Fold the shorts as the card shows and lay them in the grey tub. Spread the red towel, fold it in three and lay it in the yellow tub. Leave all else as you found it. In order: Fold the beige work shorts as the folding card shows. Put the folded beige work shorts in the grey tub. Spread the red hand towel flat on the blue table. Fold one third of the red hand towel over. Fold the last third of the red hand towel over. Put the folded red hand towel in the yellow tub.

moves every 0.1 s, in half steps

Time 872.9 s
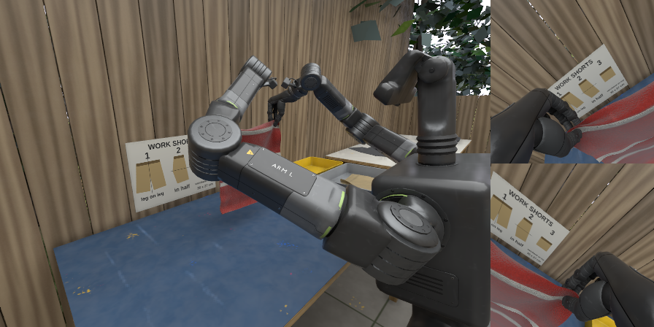C515 R528526494481596520435473571003t515535624i524551626m504556626r487547622l472549609e614533485 L485526455482596519565527429004t517460623i522441626m504442627r487450622l473448609e486524362

E500425
E500425
E500446
hold
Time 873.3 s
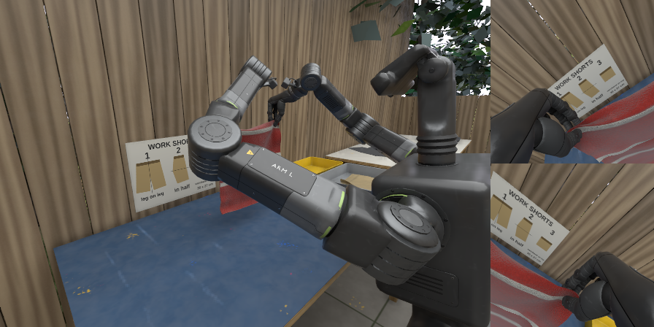C515 R528526494481596520435473571003t515535624i524551626m504556626r487547622l472549609e614533485 L485526455482596519565527429004t517460623i522441626m504442627r487450622l473448609e486524362

hold
hold
hold
hold
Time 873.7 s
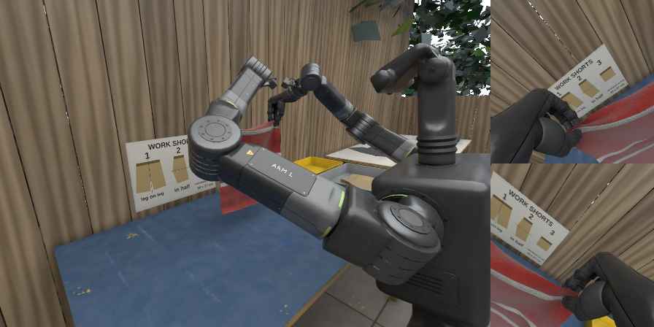C515 R528526494481596520435473571003t515535624i524551626m504556626r487547622l472549609e614533485 L485527455482596519565527429004t517460623i522441626m504442627r487450622l473448609e486524362

hold
hold
hold
R500490500 L500494497
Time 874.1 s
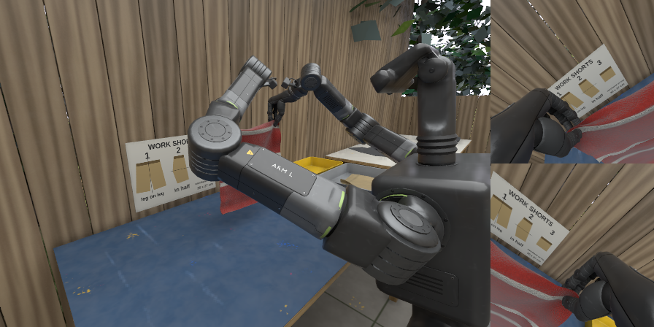C515 R528526494481596520435473571003t515535624i524551626m504556626r487547622l472549609e614533485 L485527454482596519565527429004t517460623i522441626m504442627r487450622l473448609e486524362

R499482501 L497490500
R499478501 L499490501501500501500
R497478503 L499490501
R497478503 L499490501
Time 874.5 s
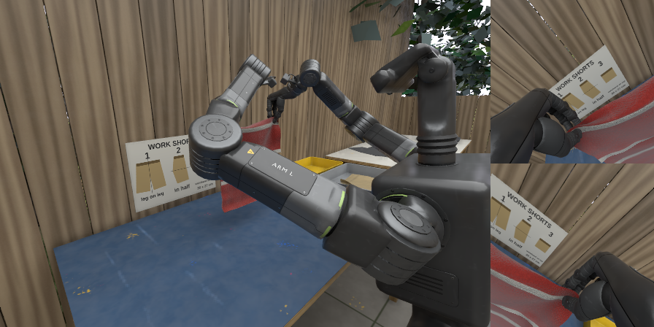C515 R527523495482596520435473571003t515535624i524551626m504556626r487547622l472549609e613531484 L484525455481596520565527429004t517460623i522441626m504442627r487450622l473448609e487523362

R499478501 L499490501
R500486500 L500492500
L501494499501502501500
R501498499
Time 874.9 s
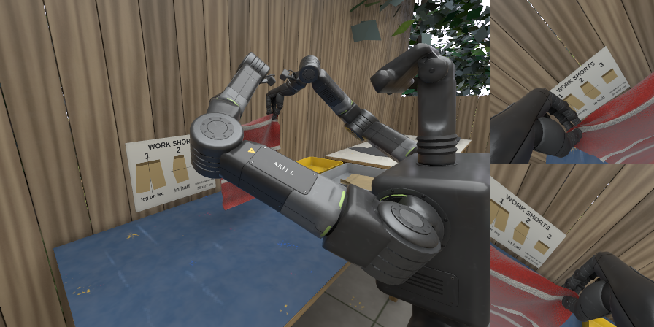C515 R527520495482596520435473571003t515535624i524551626m504556626r487547622l472549609e612530483 L483524455481596520565528429004t517460623i522441626m504442627r487450622l473448609e487523362

hold
hold
B500498500
B501493500
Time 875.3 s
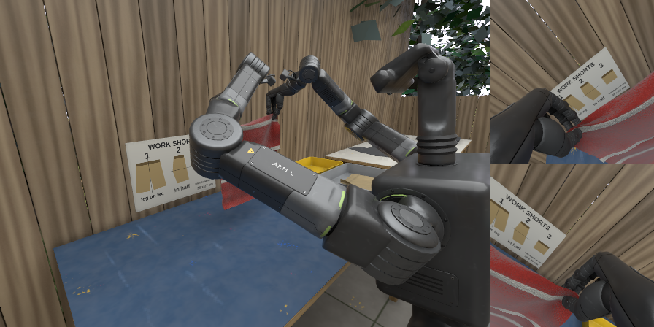C515 R527520496482596520435473571003t515535624i524551626m504556626r487547622l472549609e612530483 L483524456481596520565528429004t517460623i522441626m504442627r487450622l473448609e487523362

B502486500
B502480500
B502474500
B503468500
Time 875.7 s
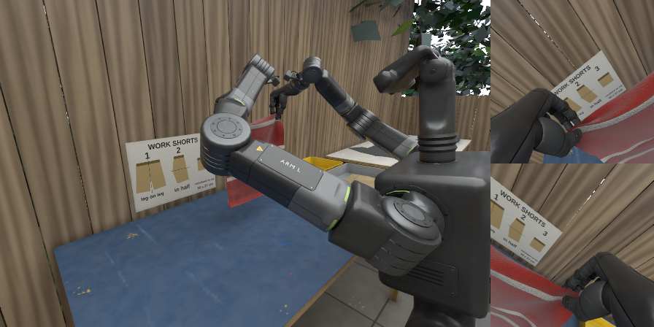C515 R532520502482596520435473571003t515535624i524551626m504556626r487547622l472549609e617530489 L488524462481596520565528429004t517460623i522441626m504442627r487450622l473448609e492523369

B504462500
L504498501 B505458500
B505453500
B505448500
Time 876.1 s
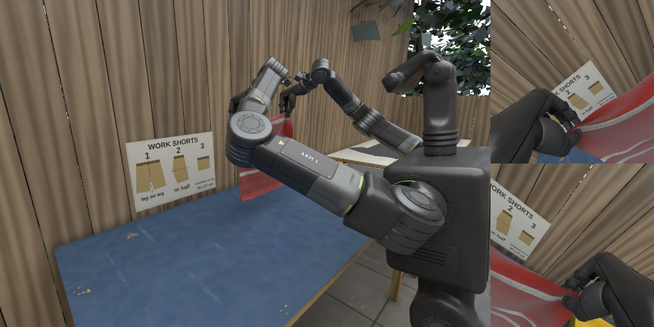C515 R544520515482596520435473571003t515535624i524551626m504556626r487547622l472549609e629530503 L500524475481596521565528429004t517460623i522441626m504442627r487450622l473448609e504523382

B506444500
B506440500
B506438500
B507436501
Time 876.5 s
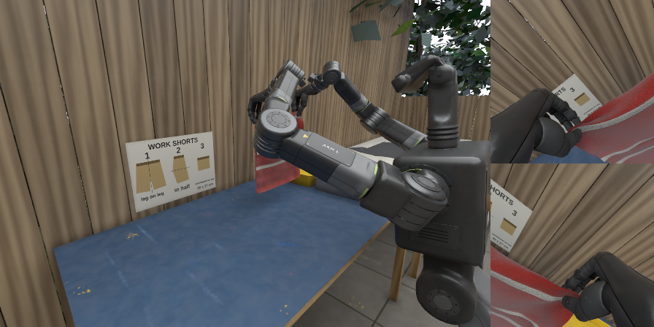C515 R561520535482596520435473571003t515535624i524551626m504556626r487547622l472549609e646530522 L517524495481596520565528429004t517460623i522441626m504442627r487450622l473448609e521523401

B508433501
B507432500
B507431500
B507429500
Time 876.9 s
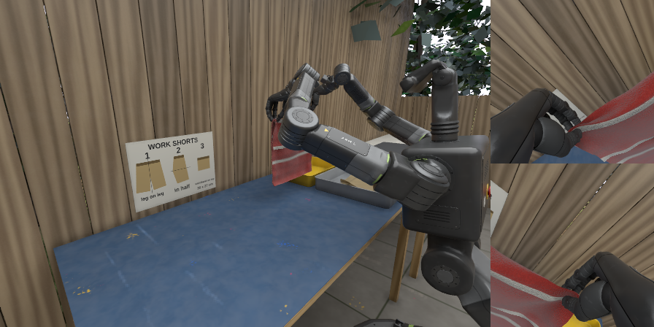C515 R580520557482596520435473571003t515535624i524551626m504556626r487547622l472549609e665530545 L536524517481596520565528429004t517460623i522441626m504442627r487450622l473448609e541523424

B507430500
B507430500
B507431501
B507434500
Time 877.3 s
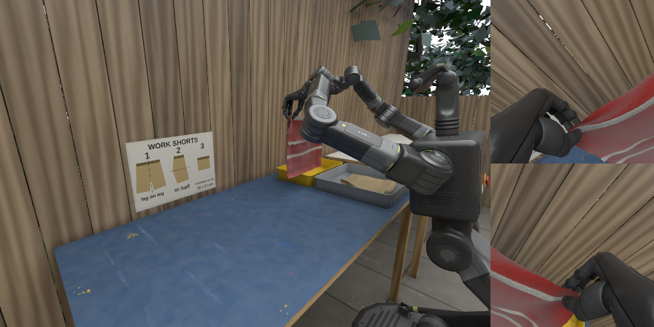C515 R600520580481596520435473571003t515535624i524551626m504556626r487547622l472549609e685530568 L557524540481596520565528429004t517460623i522441626m504442627r487450622l473448609e561523447

B507436500
B507438500
B506441500
B506446500
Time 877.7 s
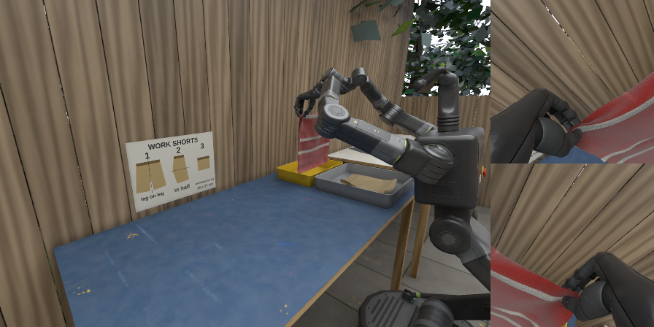C515 R618520601481596520435473571003t515535624i524551626m504556626r487547622l472549609e703530588 L575524561481596520565528429004t517460623i522441626m504442627r487450622l473448609e578523467

B505449500
B505455500
B504459500
B504464501
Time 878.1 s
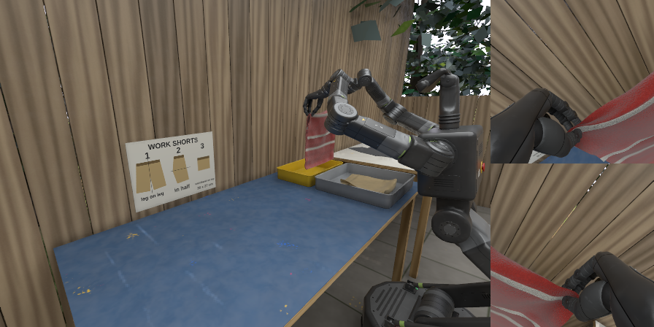C515 R631520616481596520435473571003t515535624i524551626m504556626r487547622l472549609e716530604 L588524576481596520565528429004t517460623i522441626m504442627r487450622l473448609e592523483

B503470501
B503475500
B502481500
B501488500
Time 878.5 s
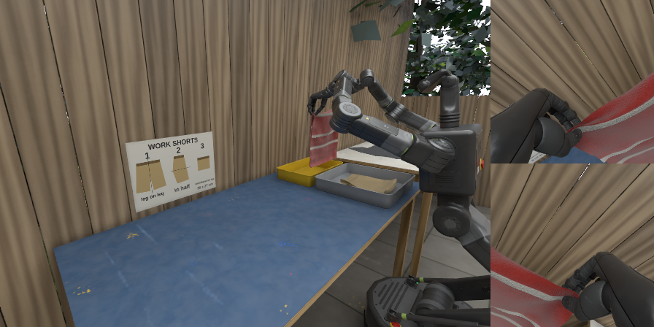C515 R639520625481596520435473571003t515535624i524551626m504556626r487547622l472549609e723530612 L595524585481596520565528429004t517460623i522441626m504442627r487450622l473448609e599523491

B500494500
hold
hold
hold
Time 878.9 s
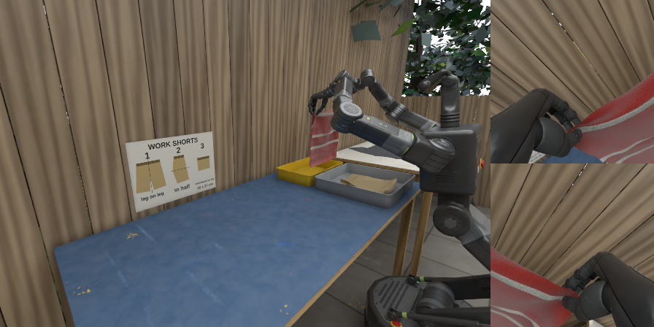C515 R639520625481596520434473570003t515535624i524551626m504556626r487547622l472549609e724530613 L596524585481596520565528429004t517460623i522441626m504442627r487450622l473448609e600523492

hold
hold
E500508
E500526
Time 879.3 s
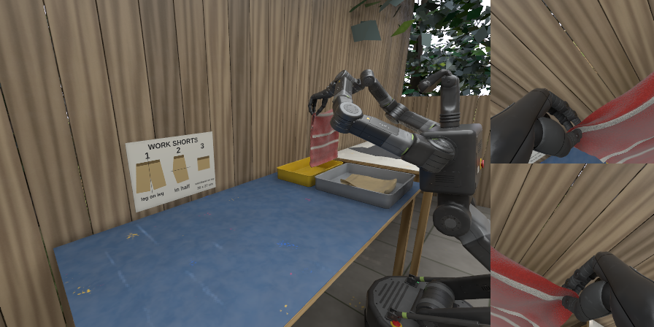C515 R639520626481596520434473570003t515535624i524551626m504555626r487547622l472549609e724530613 L596524586481596520565528429004t517460623i522441626m504442627r487450622l473448609e600523492

E500545
E500550
E500536
hold
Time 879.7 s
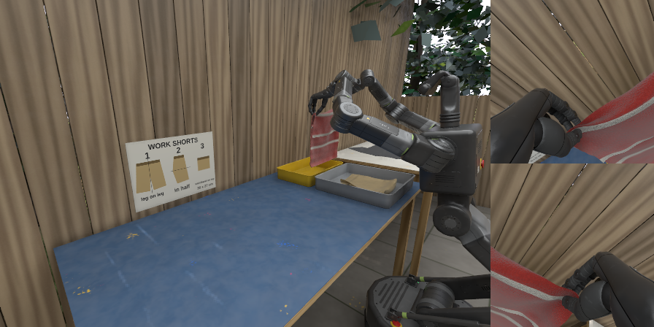C515 R639520626481596520434473570003t515535624i524551626m504555626r487547622l472549609e724530613 L596524586481596520565528429004t517460623i522441626m504442627r487450622l473448609e600523492

hold
hold
hold
hold
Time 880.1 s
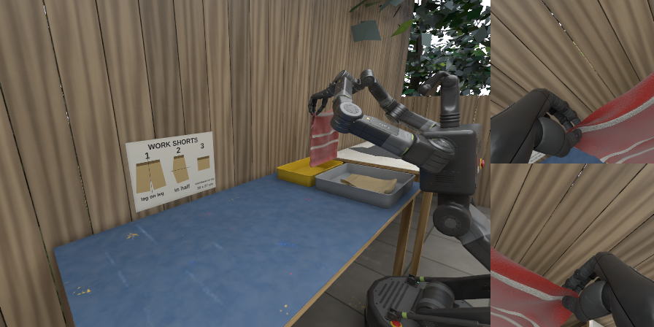C515 R639520626481596520434473570003t515535624i524551626m504555626r487547622l472549609e724530613 L596524586481596520565528429004t517460623i522441626m504442627r487450622l473448609e600523492

hold
hold
hold
hold
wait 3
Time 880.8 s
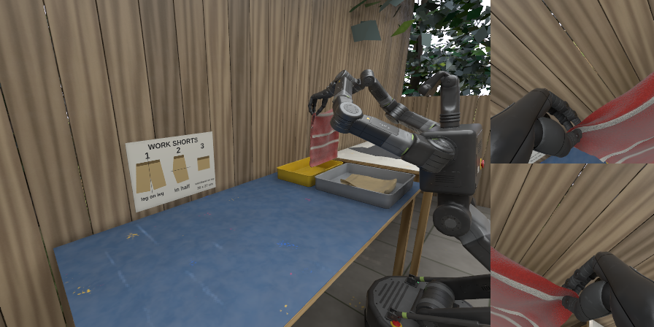C515 R639520626481596520434473570003t515535624i524551626m504555626r487547622l472549609e724530613 L596524586481596520565528429004t517460623i522441626m504442627r487450622l473448609e600523492

R501500496 L500500497
R501502496 L500502497
R501504499 L500504497
R501504499 L501504496
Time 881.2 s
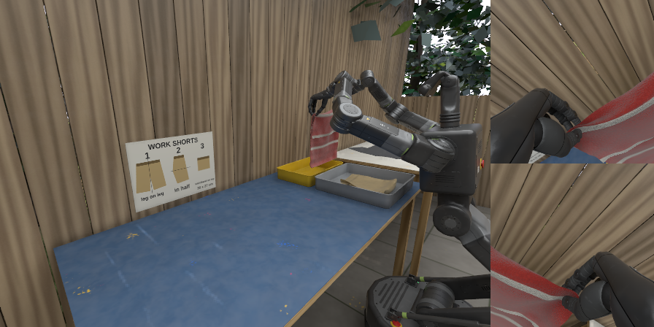C515 R639521626481596520434473571003t515535624i524551626m504555626r487547622l472549609e724530614 L596525586481596520565528429004t517460623i522441626m504442627r487450622l473448609e600524492

R500506497 L500506497
R500508497 L500508497
R500510497 L500510497
R500510497 L500510497
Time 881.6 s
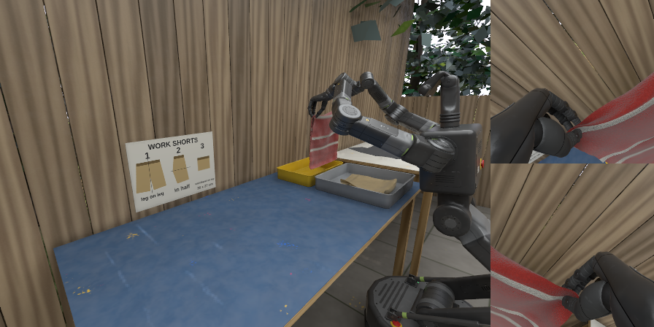C515 R639524625481596520434473570003t515535624i524551626m504555626r487547622l472549609e725532614 L596527585481596520565528429004t517460623i522441626m504442627r487450622l473448609e599525492

R500512497 L500512497
R500514497 L498514496
R500516497 L498514496
R500516497 L499516499
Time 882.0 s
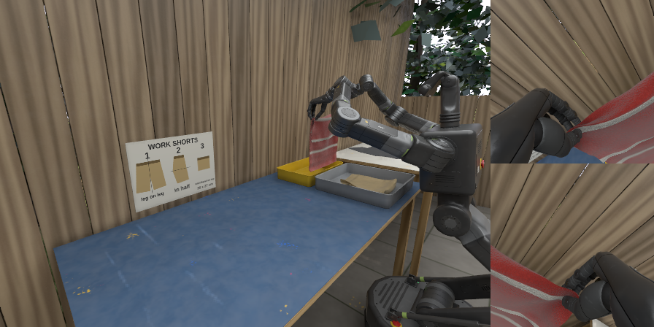C515 R638527625481596520435473570003t515535624i524551626m504555626r487547622l472549609e725534615 L595531585481596520565528429004t517460623i522441626m504442627r487450622l473448609e598527491

R500518497 L499518499
R500522497500502500500 L499520499
R499522499 L497520500
R499522499 L497522500
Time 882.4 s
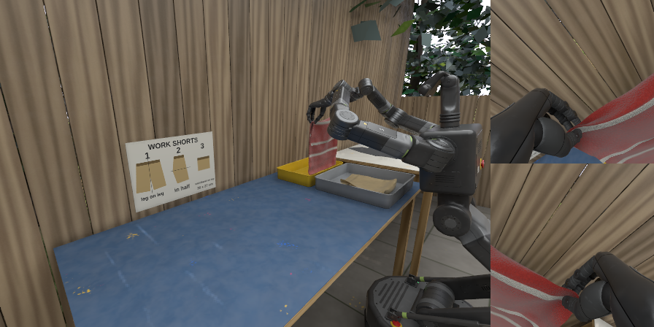C515 R638532625482596520435473571003t515535624i524551626m504555626r487547622l472549609e725537616 L594536585481596520565528429004t517460623i522441626m504442627r487450622l473448609e596530490

R499524499 L497524500
R499524499 L499524501
R500524500 L497524503
R500526503 L496524504
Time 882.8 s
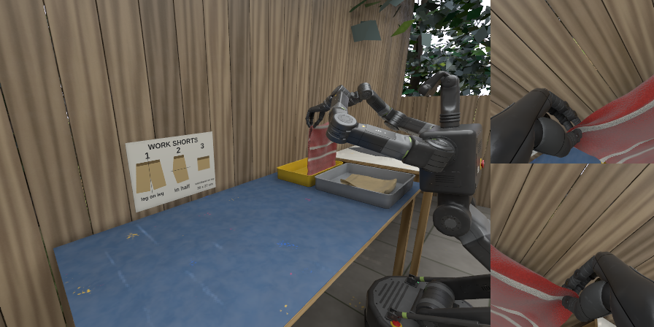C515 R637537625482596520435473571003t515535624i524551626m504555626r487547622l472549609e726540617 L593541586481596520565528429004t517460623i522441626m504442627r487450622l473448609e595533490

R496524504 L496522504
R494524506 L494522506e497510500
R494524506 L493520507e499506501
R493520507 L490514510
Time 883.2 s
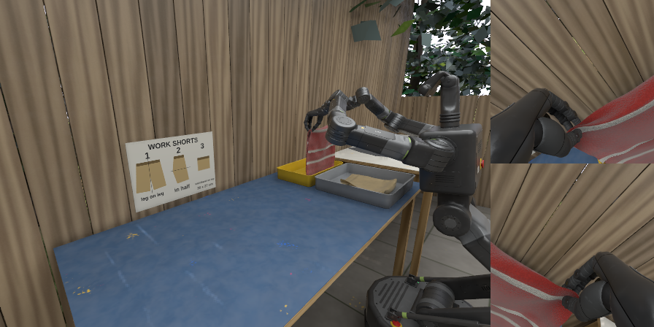C515 R636543627482596520435473571003t515535624i524551626m504555626r487547622l472549609e727544618 L592546588481596520565528429004t517460623i522441626m504442627r487450622l473448609e594535490

R490516510 L488512513
R488512513e496500499 L485510516
R485510516 L483510517
R483508517 L485510516
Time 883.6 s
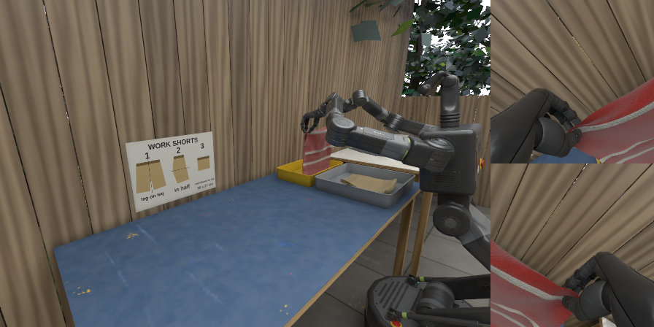C515 R633547630482596520435473571003t515535624i524551626m504555626r487547622l472549609e726545618 L588549592481596520565528429004t517460623i522441626m504442627r487450622l473448609e595537492

R483512517 L486510514
R485512516 L486512514
R488512516 L486514514
R488514516 L488514513
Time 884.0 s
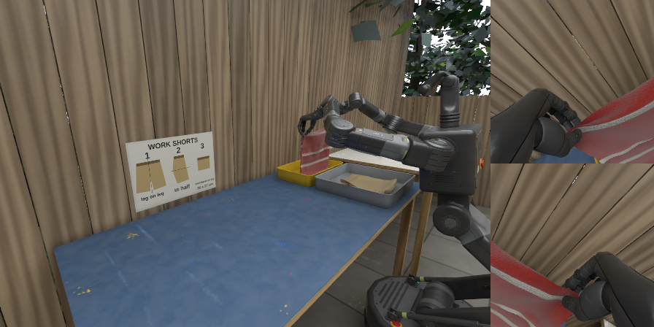C515 R629550634482596520435473571003t515535624i524551626m504555626r487547622l472549609e724547618 L585553595481596520565528429004t517460623i522441626m504442627r487450622l473448609e595539494

R486514514 L489514514
R488514513501500501500 L489514514
R489516512 L488516513
R488518513 L488516510
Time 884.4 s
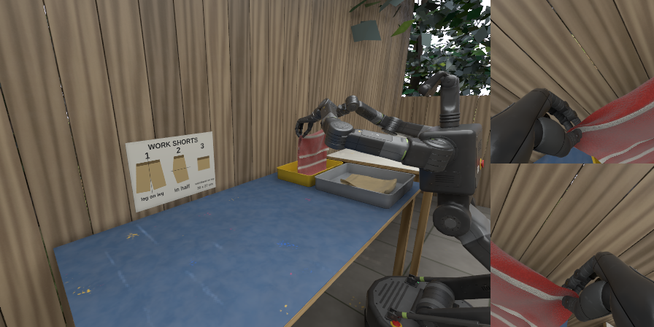C515 R626554638481596520435472571003t515535624i524551626m504555626r487547622l472549609e723549617 L582557599481596520565528429004t517460623i522441626m504442627r487450622l473448609e595541496

R488516513 L489516512
R489516512 L489516512
R489518512 L489518512
R488518513 L490518513
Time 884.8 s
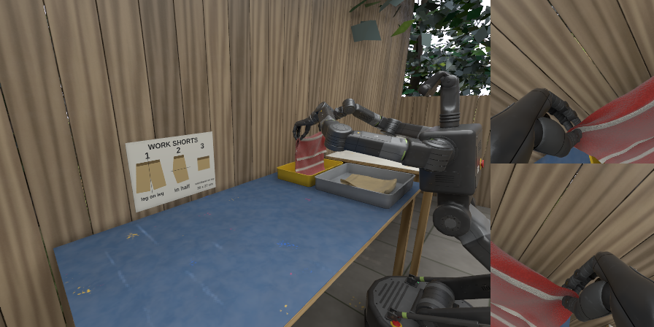C515 R623558641482596520435473571003t515535624i524551626m504555626r487547622l472549609e721551617 L579561602481596520565528429004t517460623i522441626m504442627r487450622l473448609e596543498

R488518513 L489518512
R489518512 L489516512
R489518512 L489516512
R490516513 L489518512
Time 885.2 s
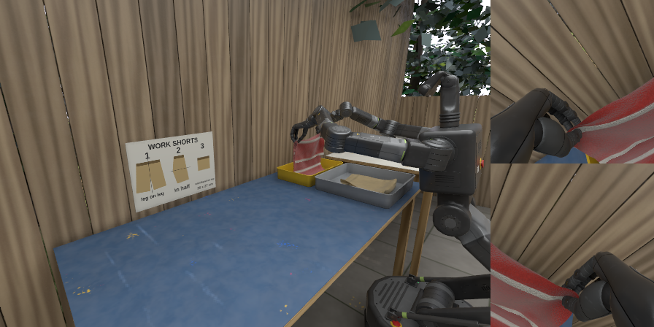C515 R620563644482596520435473571003t515535624i524551626m504555626r487547622l472549609e719553616 L576565605481596520565528429004t517460623i522441626m504442627r487450622l473448609e596545500

R490518513 L489518512
R489518512 L489516512e504504510
R489518512 L489516512
R488516513 L489516512
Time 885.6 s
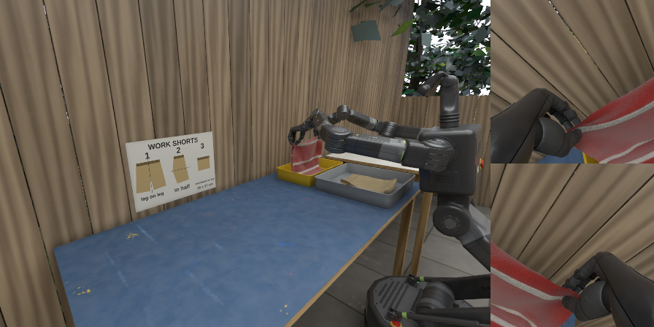C515 R618567647482596520435473571003t515535624i524551626m504555626r487547622l472549609e718555616 L573569608481596520565528429004t517460623i522441626m504442627r487450622l473448609e597547502

R489516512e489500495 L489516512
R489518512 L489518512
R489518512 L490518510
R489520512 L489518512
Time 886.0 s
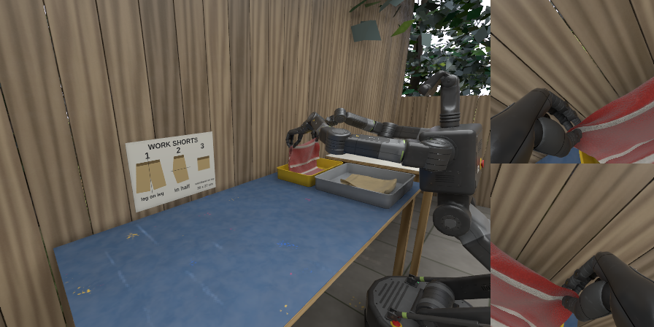C515 R615571650482596520435473571003t515535624i524551626m504555626r487547622l472549609e716556615 L571573610481596520565528429004t517460623i522441626m504442627r487450622l473448609e598549505

R489518512 L489516512
R489516512 L490516510
R490514510 L492516509
R492512509 L492514509
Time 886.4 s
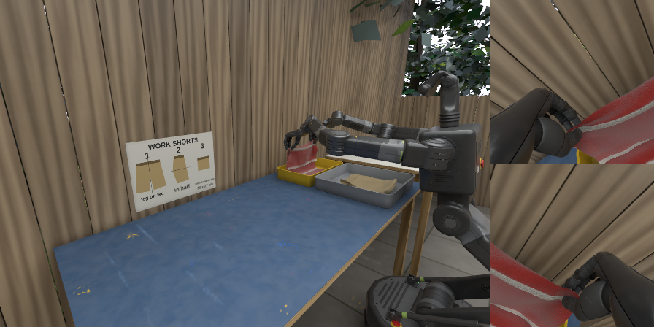C515 R612576653482596520435473571003t515535624i524551626m504555626r487547622l472549609e713557614 L568578613481596520565528429004t517460623i522441626m504442627r487450622l473448609e600551507

R493514507 L492512509
R493514507 L493512507
R493512507 L493512507
R493510507 L494510506
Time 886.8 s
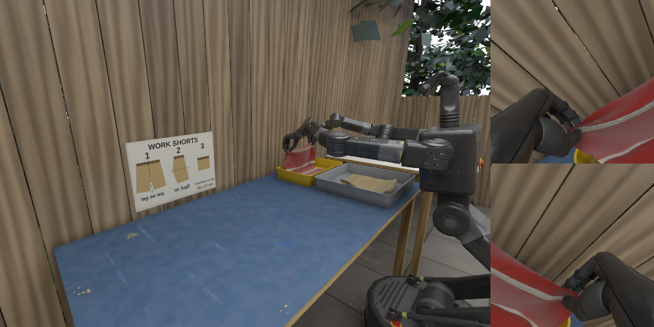C515 R610579655482596520435473571003t515535624i524551626m504555626r487547622l472549609e711559613 L566581615481596520565528429004t517460623i522441626m504442627r487450622l473448609e601552509

R494508506 L496508504
R496506504 L496506504
R496506504 L496506504
R497506503 L497504503
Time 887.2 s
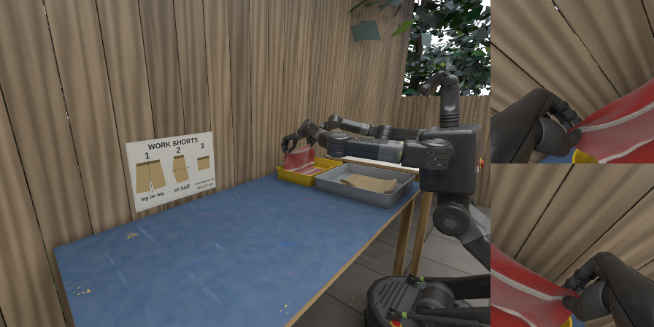C515 R609581656482596520435473571003t515535624i524551626m504555626r487547622l472549609e710559612 L565583617481596520565528429004t517460623i522441626m504442627r487450622l473448609e602553511

R499504501 L499504501
R499502501 L499502501
R499502501 L500502500
R500500500 L500502500
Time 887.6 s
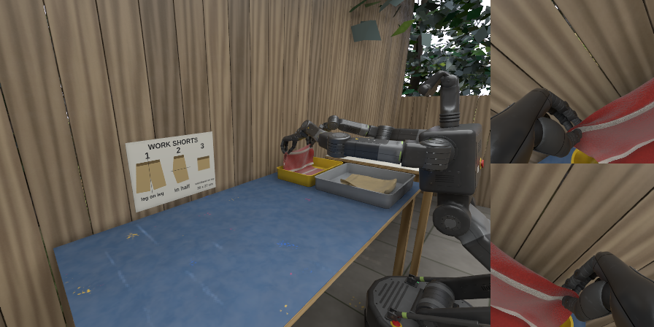C515 R608583657482596520435473571003t515535624i524551626m504555626r487547622l472549609e709560611 L565584617481596520565528429004t517460623i522441626m504442627r487450622l473448609e603554512

R501498499
R501498499
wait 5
R503496497
hold
R503496497
hold
hold
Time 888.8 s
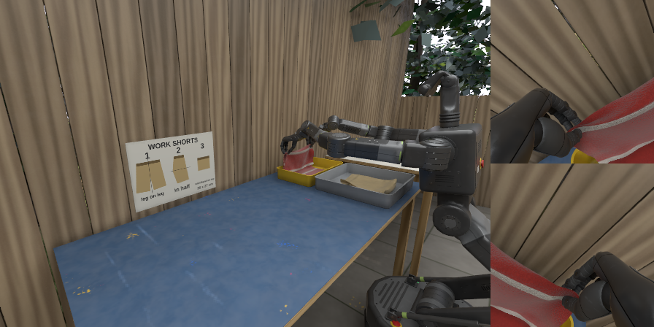C515 R608583657482596520435472571003t515535624i524551626m504555626r487547622l472549609e709560611 L564584618481596520565528429004t517460623i522441626m504442627r487450622l473448609e603554512

hold
R501498499 L503498497
R501500499 L503500497
R501502496 L503502497
R503506497 L504504496501502499500
R503508497 L504506496
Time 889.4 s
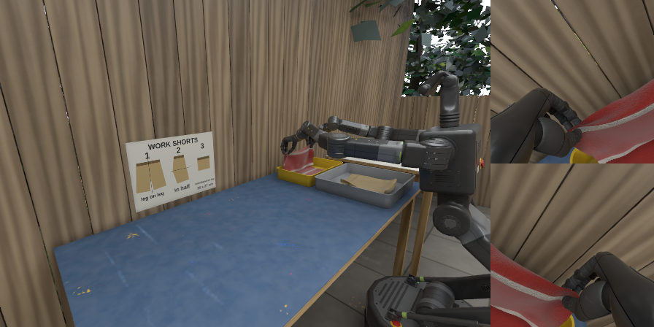C515 R608584657482596521435472571003t515535624i524551626m504555626r487547622l472549609e709561611 L565585617481596521565528429004t517460623i522441626m504442627r487450622l473448609e603555512

R504508496 L504508496
R504508496 L506506494
R506508497 L506506494
R506508494 L506506494
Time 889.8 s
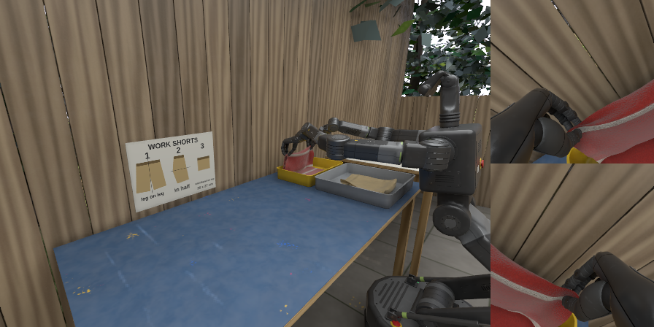C515 R609586657481596520435472571003t515535624i524551626m504555626r487547622l472549609e710562612 L566587617482596521564528429004t517460623i522441626m504442627r487450622l473448609e602556511

R506508494 L507506493
R507506496 L507506490
R507506496 L508506491
R507506493 L508504491
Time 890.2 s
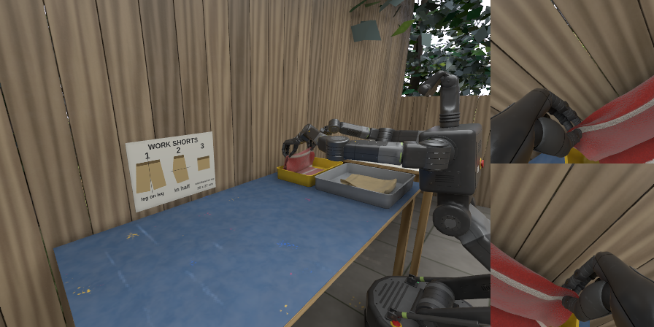C515 R610588656481596521435472571003t515535624i524551626m504555626r487547622l472549609e711564612 L567589616482596521565528429004t517460623i522441626m504442627r487450622l473448609e601557509

R507504490 L508502491
R508502491 L507502490
R510502490 L510502490
R510502490 L510502490499500499500
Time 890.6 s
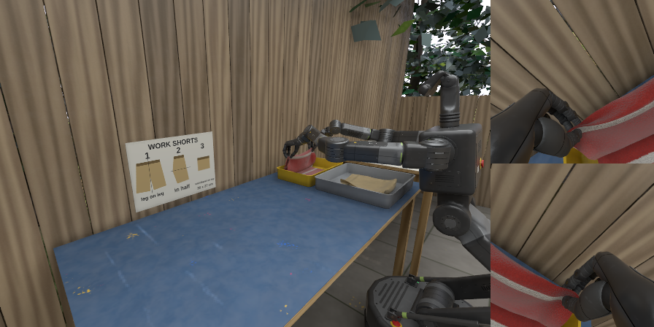C515 R611589654481596521435472571003t515535624i524551626m504555626r487547622l472549609e713565613 L568590614482596521564528429004t517460623i522441626m504442627r487450622l473448609e599558507

R508502491 L508502491
R508502491 L508500491e497496494
R510502490e507498504 L508500491
R510502490 L508500491
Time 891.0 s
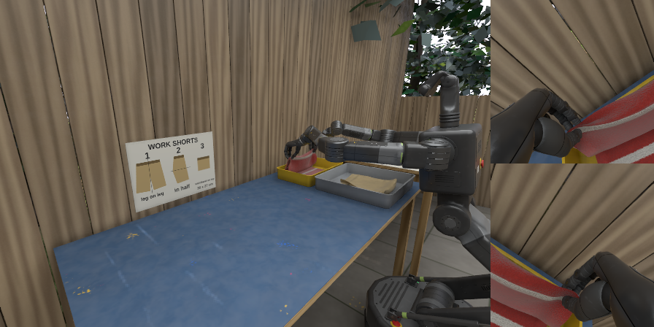C515 R613591653482596520435472571003t515535624i524551626m504555626r487547622l472549609e715566614 L570591612482596520565527429004t517460623i522441626m504442627r487450622l473448609e598557505

R508500491 L510502490
R507502490 L510504490
R507502490 L507502490
R510502490 L507502490
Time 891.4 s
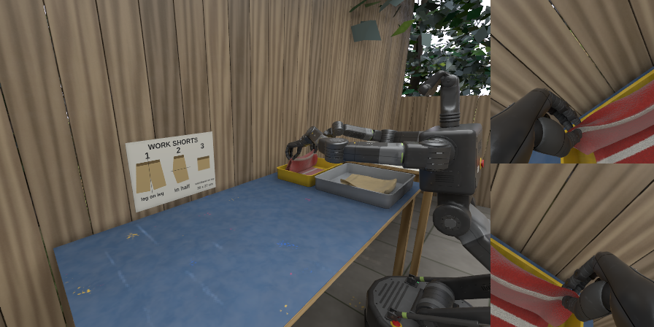C515 R614591651481596521435472571003t515535624i524551626m504555626r487547622l472549609e717566615 L571592611482596520565527429004t517460623i522441626m504442627r487450622l473448609e597558503

R511502491 L507502490
R508502491 L508502491
R507502490497500500500 L508504491
R507504490 L508504491
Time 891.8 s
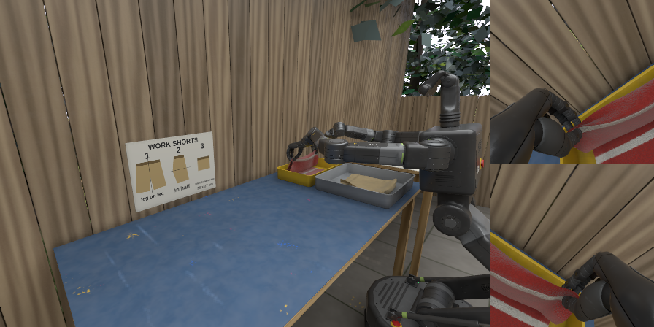C515 R616592649481596520435473571003t515535624i524551626m504555626r487547622l472549609e719567616 L573593609482596520565527429004t517460623i522441626m504442627r487450622l473448609e596559502

R508504491 L508504491
R508504491 L508504491499500499500
R508502491 L508504491
R510504493 L508502491
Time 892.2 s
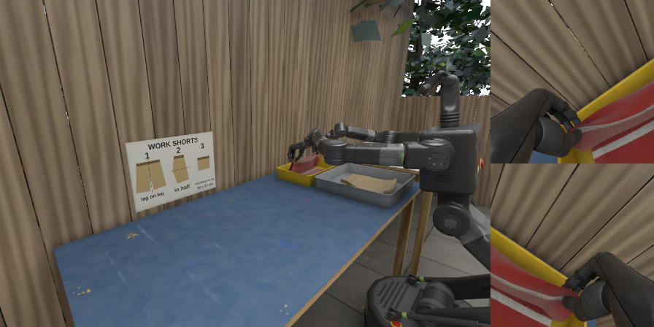C515 R617594648481596519435473571003t515535624i524551626m504555626r487547622l472549609e720568616 L574594608483597520565526428004t517460623i522441626m504442627r487450622l473448609e596560501

R508504491 L508502491
R507504490499500499500 L508502491
R508502491 L505504491
R508502491 L505504491
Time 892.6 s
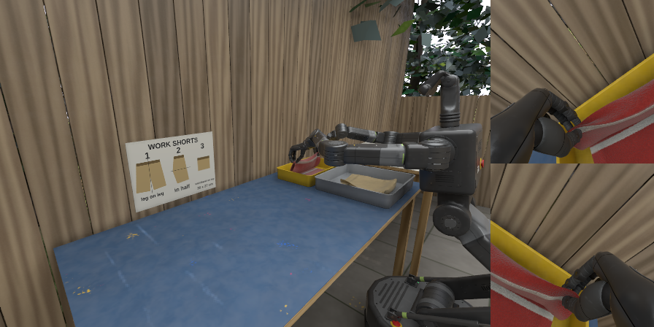C515 R618595646482597519435474571003t515535624i524551626m504555626r487547622l472549609e722569616 L575596606483597520565526428004t517460623i522441626m504442627r487450622l473448609e595560499

R508502491 L508504491
R508504491 L508502491499500499500
R508504491 L508504491
R507504493 L508504491
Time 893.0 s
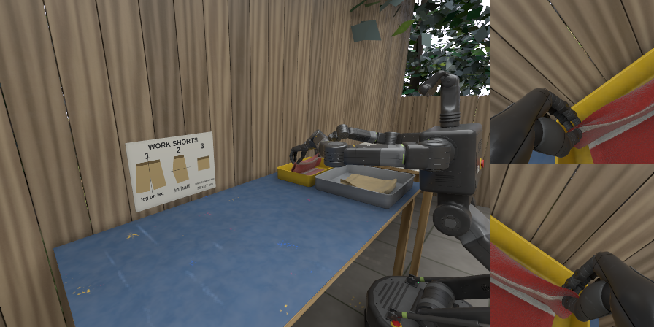C515 R620596644482597519435474571003t515535624i524551626m504555626r487547622l472549609e723570617 L577597605483597519565525428004t517460623i522441626m504442627r487450622l473448609e595561498

R507504493 L508504491
R507504490499500499500 L507504493
R507504490 L507504493
R508504491 L505504491
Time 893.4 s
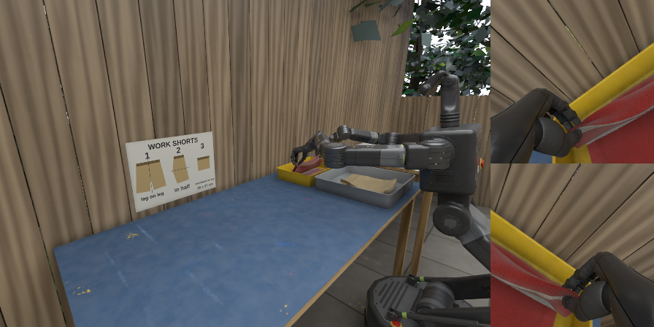C515 R621598643483597518435475572003t515535624i524551626m504555626r487547622l472549609e724571617 L578599603484597519565525428004t517460623i522441626m504442627r487450622l473448609e594562497

R508506491 L507504490
R507504493 L508504491499500499500
R507504493 L508504494
R508506494 L507504493
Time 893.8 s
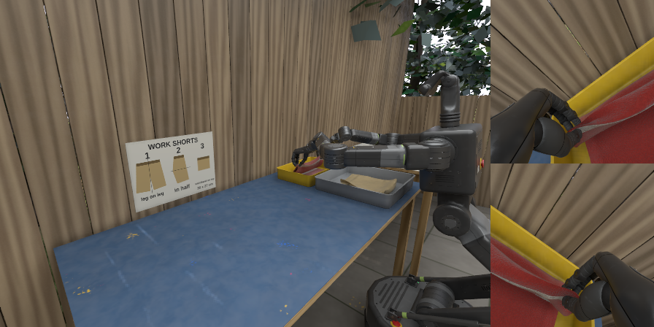C515 R622599642483597518435475572003t515535624i524551626m504555626r487547622l472549609e726572617 L579600602484597518565524428004t517460623i522441626m504442627r487450622l473448609e594563496

R508506491499500499500 L507506493
R508506491 L508506491
R505504491 L507504493
R507506493 L505504491499500499500e499496499
